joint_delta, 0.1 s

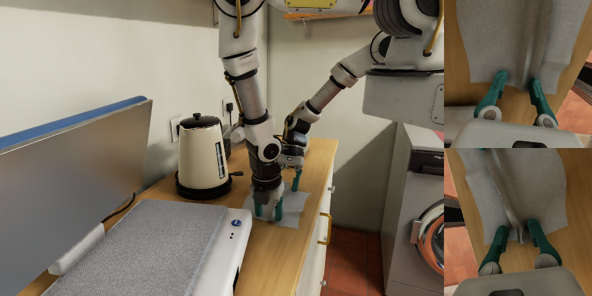R joints -39 97 -2 43 -136 -51 -124, 381 203 19, -35 39 -86, 75 67 0, 33. L joints 64 75 16 118 -148 10 -139, 270 321 18, 12 -14 -98, -75 -66 0, 36. Torso joints 881. Camera -292 627 409, 90 -30 -32, -33 -94 -5

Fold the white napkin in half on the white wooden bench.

R500510501489502502497507 L498508498492500499500507
